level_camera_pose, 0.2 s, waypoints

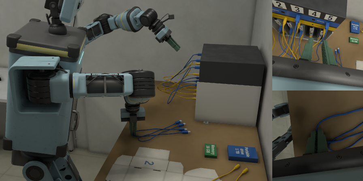R -27 770 1314, 0 100 0, 100 0 10, 3. L 201 422 1555, 69 71 -17, -24 0 -97, 22. Base. Camera 1632, -1 39 92, 100 2 0
R493692578500600500600500510003 L550606639569571483476500403022 B500500500

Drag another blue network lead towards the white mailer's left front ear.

R493691579501600500600499510000 L550605639
